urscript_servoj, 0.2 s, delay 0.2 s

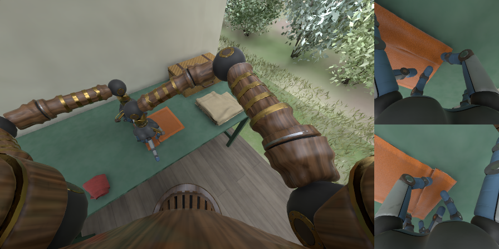R joints -8 93 -114 99 89 -69 -7, 463 221 855, 2 -5 -100, -39 92 -5, 37, tips 0 -28 179, 146 0 158, 0 28 179, -145 0 159. L joints 66 81 -104 112 77 -78 -19, 607 339 854, 2 -4 -100, -39 92 -5, 36, tips 0 28 179, 146 0 157, 0 -28 179, -146 0 158. Torso joints 320. Base. Head 0 56. Camera 109 3 1552, 55 0 -83, 1 -100 0
servoj([-0.1377, 1.6295, -1.9838, 1.7270, 1.5568, -1.2032, -0.1137]) # right
rq_move(207) # right
set_thumb([0.000, -0.028, 0.179]) # right
set_index([0.146, 0.000, 0.158]) # right
set_middle([0.000, 0.028, 0.179]) # right
set_ring([-0.145, 0.000, 0.159]) # right
servoj([1.1491, 1.4077, -1.8133, 1.9521, 1.3372, -1.3644, -0.3316]) # left
rq_move(208) # left
set_thumb([0.000, 0.028, 0.179]) # left
set_index([0.146, 0.000, 0.157]) # left
set_middle([0.000, -0.028, 0.179]) # left
set_ring([-0.146, 0.000, 0.158]) # left
set_torso([0.320])
set_base([0.000, 0.000, 0.0000])
set_head([0.0051, 0.9789])

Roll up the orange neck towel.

servoj([-0.2268, 1.6237, -1.9910, 1.6758, 1.5644, -1.2384, -0.0750]) # right
set_ring([-0.147, 0.000, 0.157]) # right
servoj([1.2465, 1.3873, -1.8151, 1.9743, 1.3451, -1.3194, -0.4105]) # left
set_index([0.146, 0.000, 0.158]) # left
set_ring([-0.146, 0.000, 0.157]) # left
set_torso([0.322])
set_base([0.000, 0.000, 0.0002])
